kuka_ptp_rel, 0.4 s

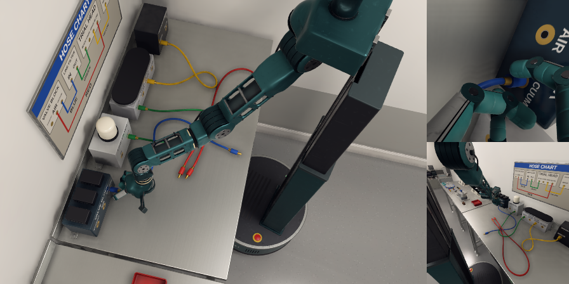R joints -54 40 45 13 -82 38, 437 469 51, 51 30 -81, 83 8 55, 36, tips 0 29 106, 21 12 148, -22 13 149. Torso joints 839. Base. Camera 6 755 1440, 16 -40 -90, -88 -47 5

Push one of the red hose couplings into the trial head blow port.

GRIP(31.5)
SET_index({index_x -1.2, index_y -0.9, index_z 1.9})
SET_middle({middle_x 2.2, middle_y -1.0, middle_z 0.8})
